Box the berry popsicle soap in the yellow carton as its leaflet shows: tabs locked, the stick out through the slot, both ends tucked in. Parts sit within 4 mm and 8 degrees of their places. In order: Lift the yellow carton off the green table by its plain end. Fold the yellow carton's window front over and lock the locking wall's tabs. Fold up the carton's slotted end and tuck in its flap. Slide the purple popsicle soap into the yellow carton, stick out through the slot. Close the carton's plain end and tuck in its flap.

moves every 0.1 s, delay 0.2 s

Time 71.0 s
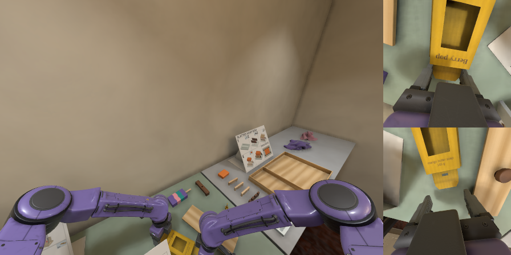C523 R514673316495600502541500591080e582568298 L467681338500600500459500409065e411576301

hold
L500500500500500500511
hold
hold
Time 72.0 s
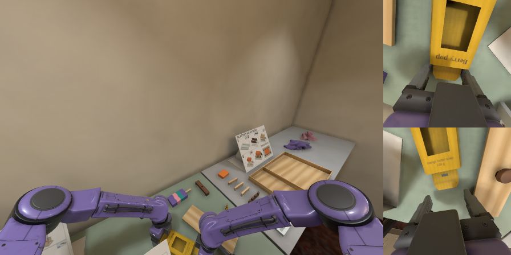C523 R514673316495600502541500591080e582568298 L467680338500600500459500409076e410574300

L521460490492499482500e474497486
L529467487489499475479e473511487
L534478485486499470500
L534490485486499469500
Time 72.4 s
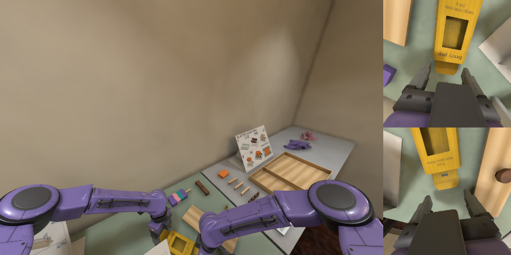C523 R514673316495600502541500591080e582568298 L470669336511599495459500409076e403572297

L532501486487499470500
L527509489489499475500
L519516492492499481500
L512518495495499488500
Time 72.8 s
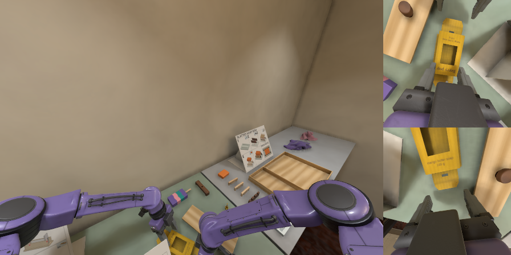C523 R514673316495600502541500591080e582568298 L480666332541590482460500408055e398581294

L506516497
L503512498499500497500
hold
hold
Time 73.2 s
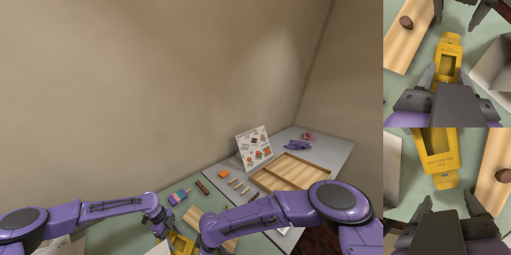C523 R514673316495600502541500591080e582568298 L484670330552582478461500408055e398587294

hold
hold
R505508501499499498460
R509515500498497496460e497511503
